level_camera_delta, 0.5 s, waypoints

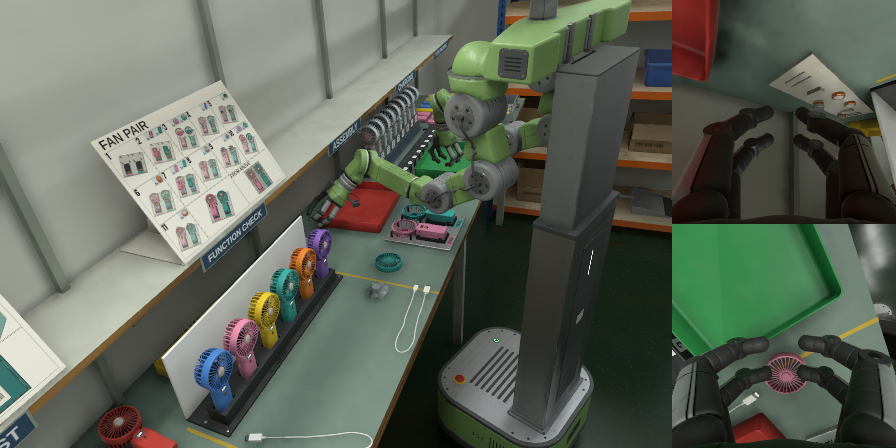R 344 833 1768, 9 99 6, 60 0 -80, 28, tips 18 -22 130, 18 22 130, -18 22 131, -18 -21 130. L -157 823 1419, -73 67 -14, 19 0 -98, 24, tips 18 20 146, 18 -20 146, -18 -20 146, -18 20 146. Base. Camera 913, -5 51 86, 99 10 0

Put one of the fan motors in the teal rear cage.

R500500499500500500499t500500500i500500500m500500500r500500500 L411519412500508501501t500500500i500500500m500500500r500500500 B500500500
